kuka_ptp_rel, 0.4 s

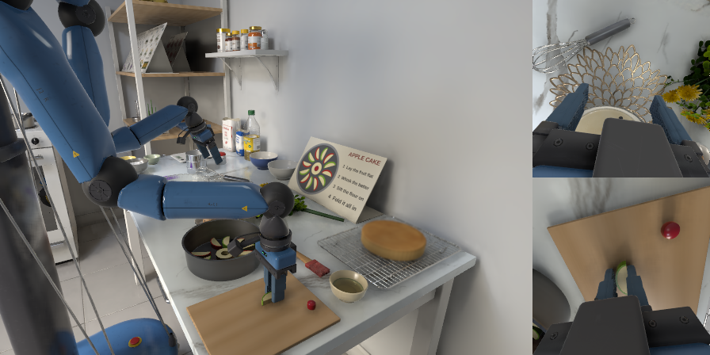R joints 10 15 74 0 -89 -27, 520 -292 25, 0 0 -100, 30 -95 0, 19. L joints 25 -8 122 0 -91 0, 421 377 156, 35 16 -92, 43 -90 0, 94. Torso joints 729. Base. Camera 381 -851 502, 20 92 -34, 98 -21 0

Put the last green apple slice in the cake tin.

R: PTP_REL {A1 -1.36, A2 -2.09, A3 13.48, A4 0.00, A5 -11.30, A6 -5.04}
R: GRIP(16.1)
L: PTP_REL {A1 0.08, A2 -0.03, A3 0.03, A4 0.06, A5 0.01, A6 -0.07}
